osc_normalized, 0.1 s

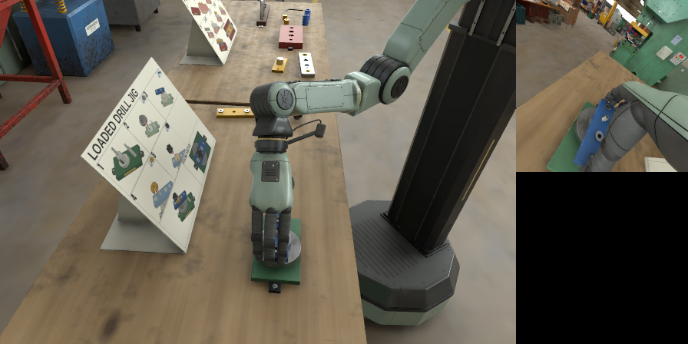R 730 196 72, -2 5 -100, 55 83 3, 115, tips 20 -23 141, 28 134 145, 6 135 146, -16 125 146. Base. Camera 1002 608 649, -36 -67 -65, -88 47 0

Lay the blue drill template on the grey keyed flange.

[0.000, 0.000, 0.000, 0.000, 0.000, 0.000, -1.00, 0.003, 0.015, 0.003, 0.000, -0.010, 0.000, 0.000, -0.006, -0.002, 0.000, 0.000, 0.000, 0.000, 0.000, 0.000]
